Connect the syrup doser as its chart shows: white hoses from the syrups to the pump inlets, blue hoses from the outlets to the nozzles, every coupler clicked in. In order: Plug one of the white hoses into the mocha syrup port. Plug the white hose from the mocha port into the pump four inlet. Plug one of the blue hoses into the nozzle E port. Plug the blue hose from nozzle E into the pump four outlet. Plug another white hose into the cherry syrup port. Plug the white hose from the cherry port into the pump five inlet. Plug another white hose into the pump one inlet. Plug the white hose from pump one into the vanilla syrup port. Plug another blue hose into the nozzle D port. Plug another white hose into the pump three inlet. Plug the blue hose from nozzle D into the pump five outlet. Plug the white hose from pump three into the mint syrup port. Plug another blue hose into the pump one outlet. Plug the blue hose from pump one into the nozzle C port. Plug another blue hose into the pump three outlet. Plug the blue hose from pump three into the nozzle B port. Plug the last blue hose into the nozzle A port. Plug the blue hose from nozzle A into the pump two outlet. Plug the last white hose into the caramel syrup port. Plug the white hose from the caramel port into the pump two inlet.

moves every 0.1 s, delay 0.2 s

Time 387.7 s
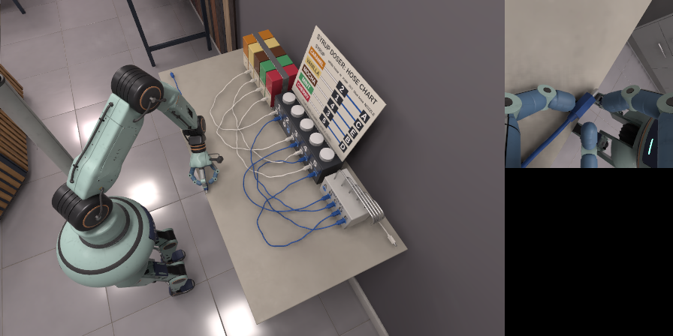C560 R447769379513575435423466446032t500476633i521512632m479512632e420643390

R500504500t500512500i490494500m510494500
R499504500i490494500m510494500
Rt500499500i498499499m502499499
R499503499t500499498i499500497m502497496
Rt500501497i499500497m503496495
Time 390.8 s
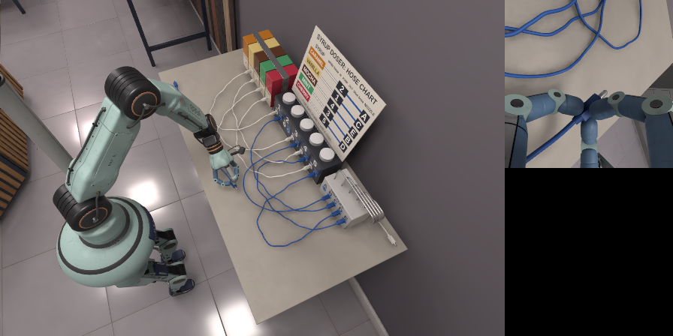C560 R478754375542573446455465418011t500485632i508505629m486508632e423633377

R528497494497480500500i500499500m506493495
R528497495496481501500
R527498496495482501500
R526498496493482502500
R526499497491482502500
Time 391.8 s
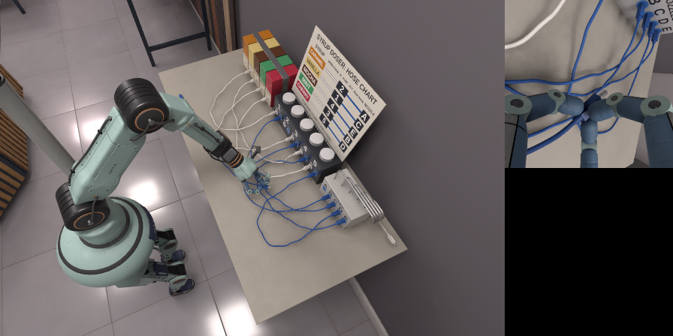C560 R508752372566569471518448417010t500485633i507504628m486508633e431633366

R525500497490483499500i499500499m504494497
R525500497490483499500t500506496i498499498m505494496
R526500496491483498500t500504497i500501500m503496498
R526500496491483498500
R528501496490483497500i501501501
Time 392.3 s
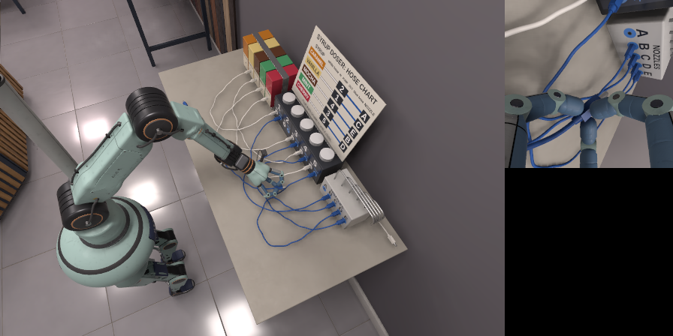C560 R522752371574564481541434437011t500485632i509505629m485508633e437637362

R531502496489484496500t500505497m505495497
R538504496489487495500t500505496i498499499m506495496
R543507496489490495500t500506496m506494496
R542513497492494496500t500507495i497498498m507494495
R538518500
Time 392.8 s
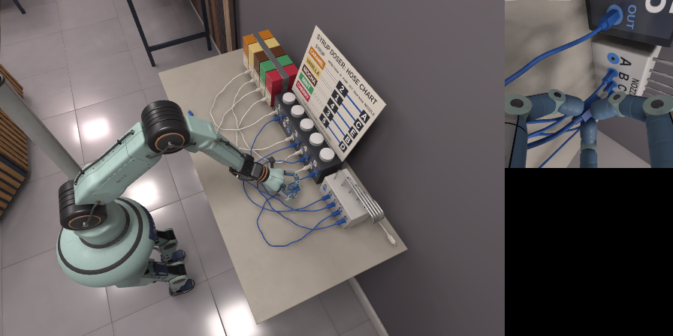C560 R540753370582557492551422465012t500485632i509505629m485508633e445644358

R529519503499500499500i499499499
R518517505
R508510504
Rt500505496i501501501m505493496
Rt500504497i503501502m504494497
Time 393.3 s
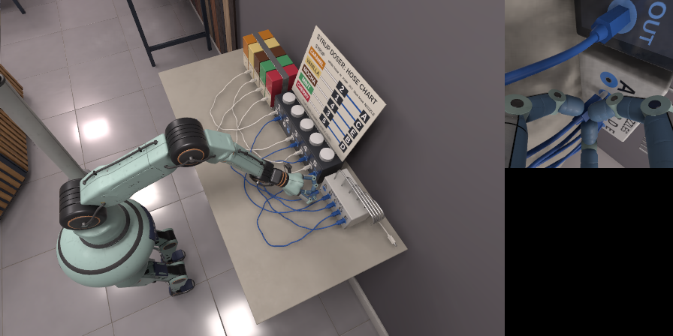C560 R557761371584554492550418473010t500486632i507504628m486509633e454659358

Rt500505497
Rt500503497i503502502m502496498
R501500501500499500500t500504497i501501501
R504500503499498501500m503496498
R506500505499497502500
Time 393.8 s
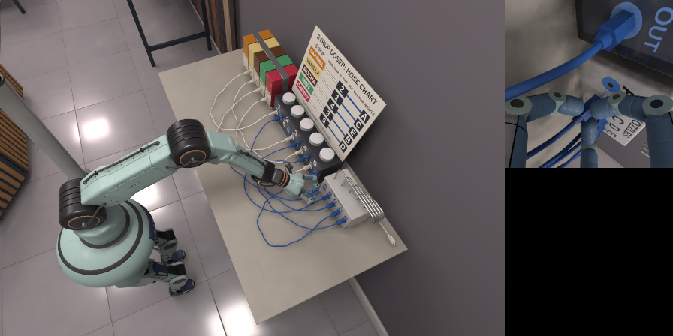C560 R558762371584554492550418473012t500485632i510505630m486508633e455660358

R506500503
R505500500
R505501499
R504501499500499499500
R502499501501497496500
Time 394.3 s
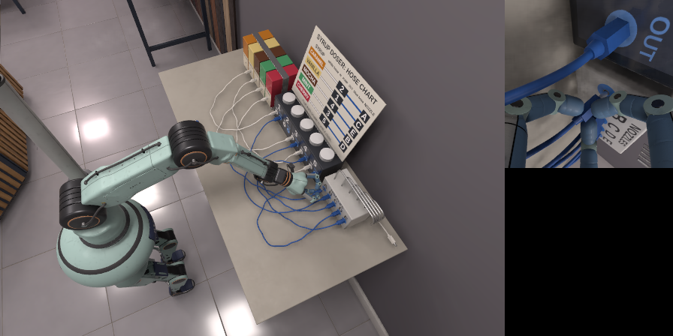C560 R560762372583555494552418476013t500485632i510506630m485508633e455661358

R501497502503495493500i499500500m504495497
R501497502503493492500
R502498502503493492500t500505497i498499499m505495497
R502498502503494492500t500506496i498499498m506495496
R503498503503494493500t500507496i497498498m507494495
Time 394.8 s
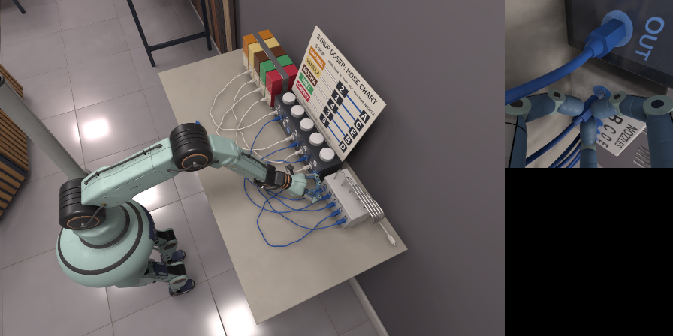C560 R561762373588548502547415477013t500485632i510506630m485508633e456662356

R505499503502496495500t500508495m508494494
R505499503501497497500i497498498m510493494
R504499503501498498500
Rm510493494
hold
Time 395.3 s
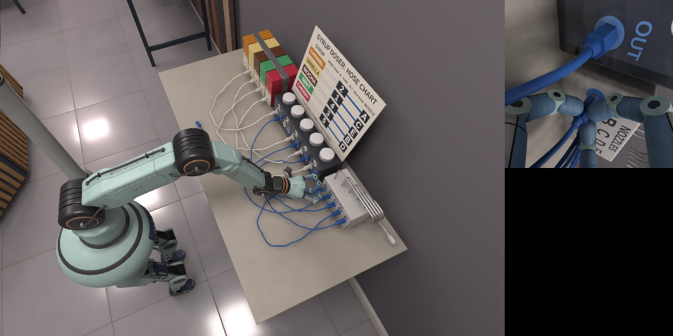C560 R562761374591539511541412476010t500485632i506504628m485508632e458664354

hold
R503499501
R504499501
R504498502
R504498502
hold
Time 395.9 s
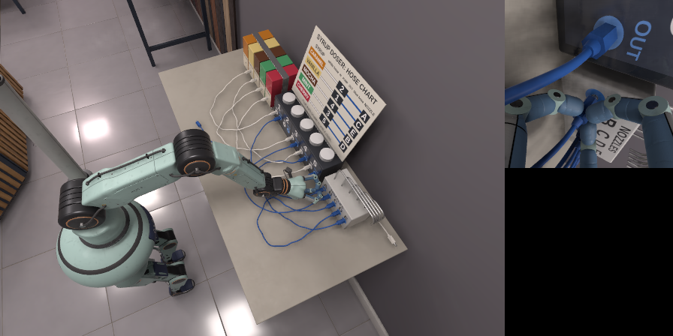C560 R562761374591539512541412476009t500485632i505503627m485508632e458665354

hold
Rt500504497m505496497
R503498501t500500501m501500500
R502498501t500498500i502501500m498501500
R501499500t500498500
R497501497501500498500
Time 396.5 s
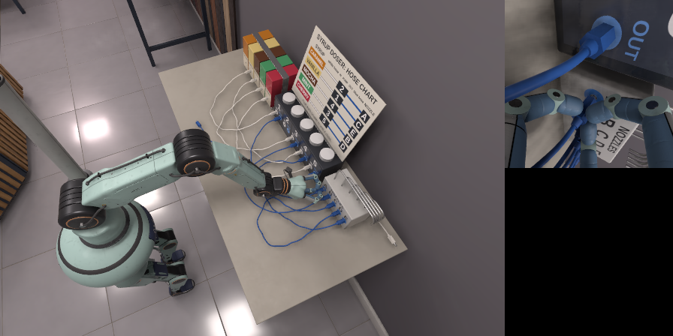C560 R562761374591539512541412476010t500484632i505503627m485508632e458664354

R493502494503500497500
R492502495503500497500m502499500
R493501496502500497500t500500501i503502506m504498501
R496501498501500498500
R500501500m505498500
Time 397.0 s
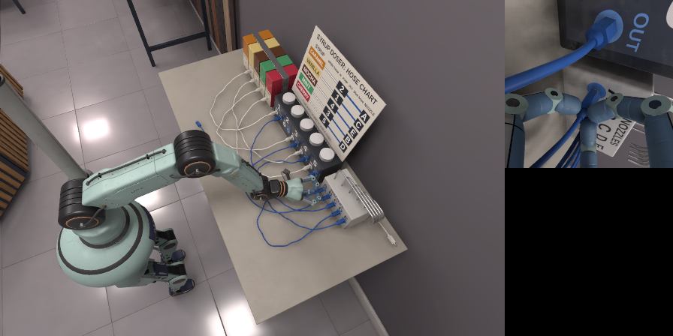C560 R560761373593535513537411473013t500483632i507504627m484509632e458665353

R502500501t500501500m501500499
R502499501t500509495i491495493m510495492
R502498502t500515490i483490485m517490485
R503498503t500517488i480488480m520488481
R507499504i481489482m519488483
